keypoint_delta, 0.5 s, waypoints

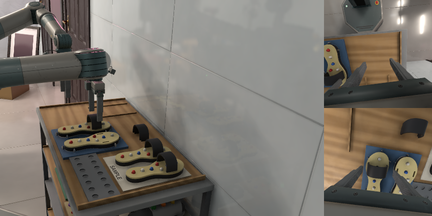R -265 621 1408, 0 100 0, 47 0 -88, 110. L -450 591 1585, 0 100 0, -50 0 87, 86. Base. Camera 726, 3 38 93, 100 -7 0

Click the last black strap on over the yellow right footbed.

R697494480501499502495500499 L500500500 B500500500
